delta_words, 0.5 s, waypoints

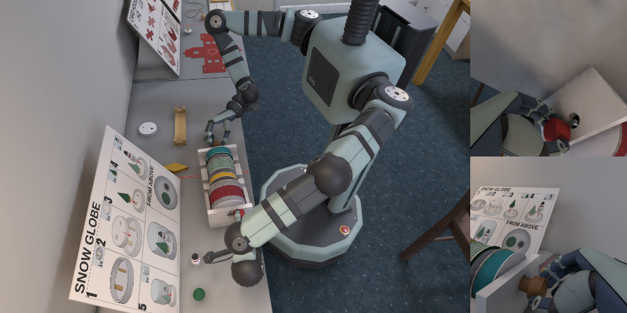R -59 773 691, -11 64 -76, -94 -32 -13, 22, tips 12 22 104, 18 57 105, 3 56 105, -10 51 102. L 14 769 422, -19 -2 98, -33 -94 -8, 22, tips 13 -21 104, 21 -57 105, 5 -56 105, -8 -36 47. Base. Camera 839, 0 77 63, 100 0 0

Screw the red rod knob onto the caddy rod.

R right 2 down 2 near 4 tipaway 0 close 15t502520494i499484495m501494498r500500500 L right 0 close 15t501491498i499506498m500503499r500500500 B500500500
